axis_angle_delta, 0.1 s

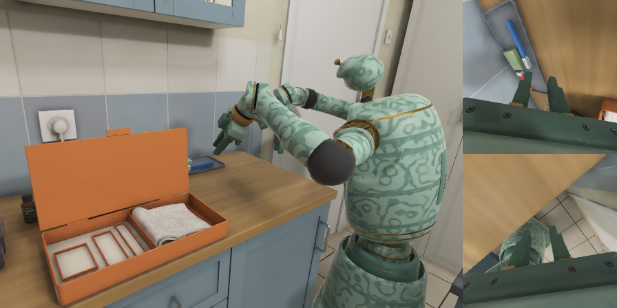R 424 122 60, 0 0 -100, 72 -69 0, 30. L 492 436 121, 58 1 -81, -58 71 -41, 26. Base. Camera 2 1107 378, 52 -79 -32, -83 -56 6

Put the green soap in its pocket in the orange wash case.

right position: 0.0 0.0 0.0
left position: 3.6 -1.1 -1.4; rotation: 0.46 -0.36 -0.81 15.4
